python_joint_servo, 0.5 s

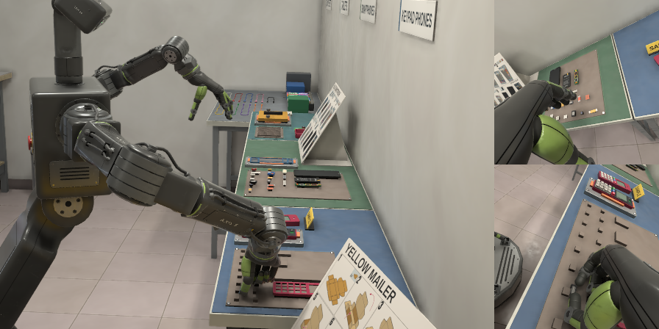R joints 89 83 -116 98 129 -54 -66, 346 -361 882, -21 9 -97, 45 89 -2, 3, tips 18 33 106, 18 59 108, 6 43 70, -10 40 62, -21 39 57. L joints 85 71 -58 120 75 -90 45, 448 304 1145, 0 0 -100, -100 0 0, 96, tips 15 12 123, 21 -106 124, 4 -106 125, -13 -107 122, -28 -104 102. Torso joints 455. Base. Camera -83 -1639 1505, 31 92 -24, 95 -31 3
right.servo_j([1.546, 1.452, -2.018, 1.718, 2.255, -0.935, -1.157])
right.gripper.move(0.003)
right.move_thumb(0.018, 0.033, 0.106)
right.move_index(0.018, 0.059, 0.108)
right.move_middle(0.006, 0.043, 0.070)
right.move_ring(-0.010, 0.040, 0.062)
right.move_little(-0.021, 0.039, 0.057)
left.servo_j([1.486, 1.234, -1.008, 2.087, 1.309, -1.563, 0.786])
left.gripper.move(0.096)
left.move_thumb(0.015, 0.012, 0.123)
left.move_index(0.021, -0.106, 0.124)
left.move_middle(0.004, -0.106, 0.125)
left.move_ring(-0.013, -0.107, 0.122)
left.move_little(-0.028, -0.104, 0.102)
torso.move(0.455)
base.move(0.000, 0.000, 0.000)

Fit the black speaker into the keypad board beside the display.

right.servo_j([1.569, 1.471, -1.997, 1.737, 2.236, -0.969, -1.123])
right.gripper.move(0.000)
right.move_thumb(0.018, 0.036, 0.104)
right.move_index(0.019, 0.056, 0.106)
right.move_middle(0.006, 0.043, 0.066)
right.move_ring(-0.010, 0.040, 0.059)
right.move_little(-0.021, 0.040, 0.053)
